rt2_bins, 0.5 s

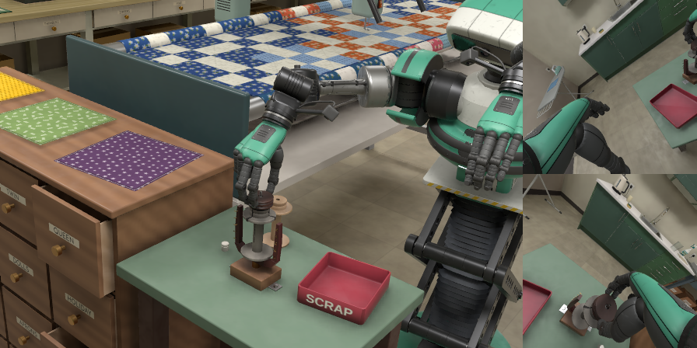R 670 -266 193, 0 -1 -100, 100 -6 0, 46, tips 15 16 124, 24 77 125, 6 78 125, -10 40 66, -22 39 60. L 525 102 308, 0 0 -100, -100 0 0, 96, tips 15 12 123, 21 -106 124, 4 -106 125, -13 -107 122, -28 -104 102. Base. Camera 1645 346 780, -76 -48 -43, -55 83 6

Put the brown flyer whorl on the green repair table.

0 128 128 130 128 128 128 180 129 138 127 127 124 127 128 124 127 128 128 126 129 128 126 128 128 128 128 128 128 0 128 128 128 128 128 128 128 128 128 128 128 128 128 128 128 128 128 128
